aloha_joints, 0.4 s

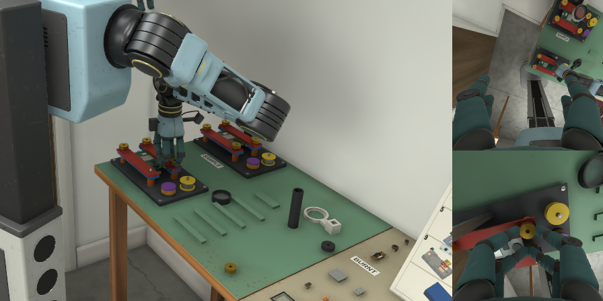R joints 48 37 -82 118 -127 90 24, 333 -88 67, 0 0 -100, -59 -81 0, 19, tips 18 -17 131, 19 18 131, -19 7 127, -19 -6 127. L joints 128 36 -97 104 -57 97 -22, 397 107 438, 0 0 -100, 0 -100 0, 112, tips 19 66 131, 19 -66 131, -19 -66 131, -19 66 131. Torso joints 754. Base. Camera -737 -825 759, 79 42 -45, 50 -86 8
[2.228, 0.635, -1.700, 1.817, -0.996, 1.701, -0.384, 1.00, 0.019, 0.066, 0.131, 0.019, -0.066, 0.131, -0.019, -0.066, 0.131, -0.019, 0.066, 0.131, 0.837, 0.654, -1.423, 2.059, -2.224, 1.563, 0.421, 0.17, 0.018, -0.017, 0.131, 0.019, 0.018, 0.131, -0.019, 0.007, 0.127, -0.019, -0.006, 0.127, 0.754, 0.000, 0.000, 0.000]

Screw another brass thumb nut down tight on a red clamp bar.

[2.226, 0.636, -1.701, 1.821, -0.998, 1.697, -0.383, 1.00, 0.019, 0.066, 0.131, 0.019, -0.066, 0.131, -0.019, -0.066, 0.131, -0.019, 0.066, 0.131, 0.688, 0.579, -1.239, 1.985, -2.311, 1.649, 1.435, 0.04, 0.019, -0.008, 0.128, 0.018, 0.002, 0.125, -0.019, 0.005, 0.126, -0.019, -0.004, 0.126, 0.756, 0.000, 0.000, 0.000]
